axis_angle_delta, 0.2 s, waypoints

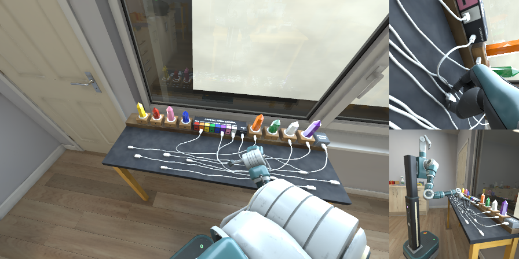R 241 -536 15, -32 -39 -87, 78 -63 -1, 5, tips 15 32 125, 16 59 126, 6 45 64, -10 43 56, -22 42 51. Base. Head -35 48. Camera 114 -49 694, 55 -38 -74, -57 -82 0

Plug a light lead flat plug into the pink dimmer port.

position: 0.0 0.0 0.9; rotation: 0.76 0.62 -0.21 0.2; gripper: 0.0; thumb: 0.2 1.6 -0.5; index: 0.3 -1.7 -0.7; middle: 0.0 0.0 0.0; ring: 0.0 0.0 0.0; little: 0.0 0.0 0.0
base: 0.0 0.0 0.0
